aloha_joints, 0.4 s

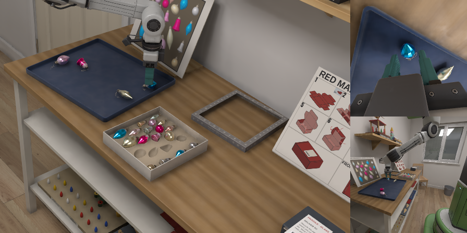R joints -43 55 94 77 -56 -79 5, 807 -42 49, 0 0 -100, -68 -74 0, 39. Torso joints 549. Base. Camera -292 -1285 1087, 57 57 -59, 75 -66 9
[-0.757, 0.956, 1.635, 1.338, -0.982, -1.387, 0.085, 0.41, 0.549, 0.000, 0.000, 0.000]

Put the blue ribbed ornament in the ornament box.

[-0.749, 0.930, 1.641, 1.298, -0.956, -1.352, 0.100, 0.37, 0.549, 0.000, 0.000, 0.000]
